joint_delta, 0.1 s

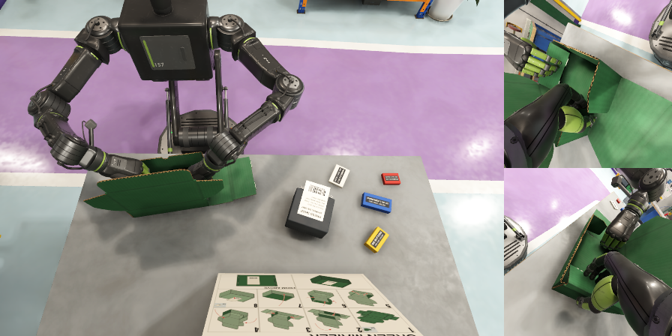R joints 79 28 -60 76 97 -86 -47, 531 -91 859, 5 -6 -100, -4 100 -6, 43, tips 14 14 125, 21 72 126, 4 72 125, -13 68 122, -27 71 110. L joints 85 37 -80 84 100 -67 -62, 557 117 819, 34 8 -94, 15 98 14, 0, tips 16 -41 124, 19 -56 124, 4 -50 124, -12 -50 122, -27 -52 109. Torso joints 250. Base. Camera 922 244 1657, -46 3 -89, 5 100 2

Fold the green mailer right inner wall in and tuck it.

R527460462465477449480488t502506500i500503500m500502500r500506500l500506500 L494496496496499502494501t496472486i501514494m500501499r500500500l500499500 B500500500
